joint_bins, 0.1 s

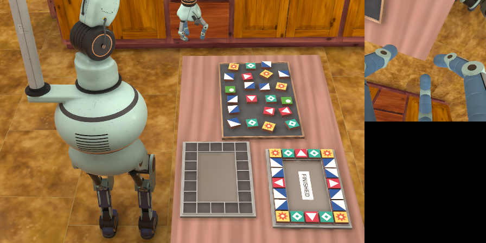R joints 45 24 115 11 37 -137, 298 -308 923, 0 2 -100, 10 99 2, 50, tips 0 -53 146, 20 11 147, -20 11 147. Torso joints 277. Base. Camera -1450 -435 2104, 72 7 -69, 6 -100 -4

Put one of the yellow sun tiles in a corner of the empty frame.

135 138 117 128 130 123 89 128 128 128 128 128 128 128 128 128 128 128 128 128
